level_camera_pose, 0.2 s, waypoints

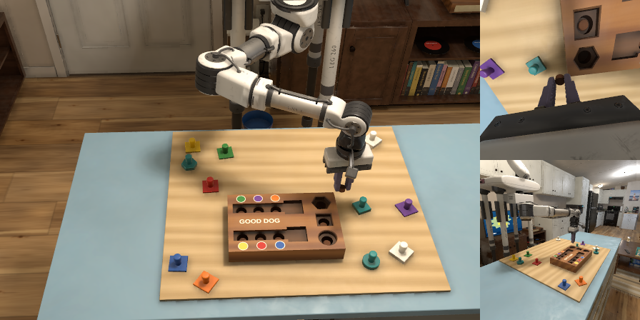R 263 1005 916, 0 100 0, -99 0 -13, 18. Base. Camera 1093, 0 71 71, 100 0 0
R566751479500600500401500487018 B500500500

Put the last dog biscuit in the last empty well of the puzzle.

R557752474500600500401500487014
